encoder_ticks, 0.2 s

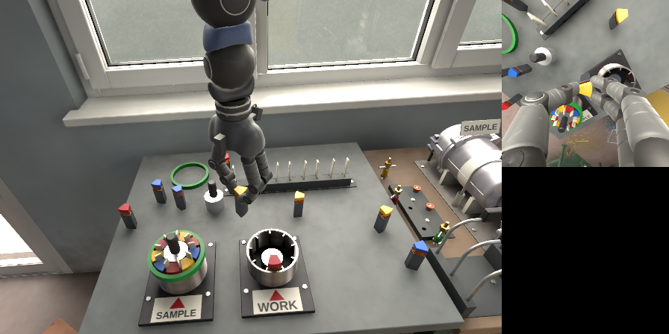R joints 102 25 -125 110 -58 0 -31, 682 -92 171, 1 0 -100, -92 -39 -1, 15, tips 0 -20 176, 15 18 178, -15 18 178. Torso joints 842. Base. Camera 281 110 593, 67 -39 -63, -53 -85 -4
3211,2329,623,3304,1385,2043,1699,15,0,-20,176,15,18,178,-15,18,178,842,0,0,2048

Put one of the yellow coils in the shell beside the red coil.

3217,2356,629,3399,1370,2012,1816,1,0,-6,171,15,6,174,-15,8,174,842,0,0,2048
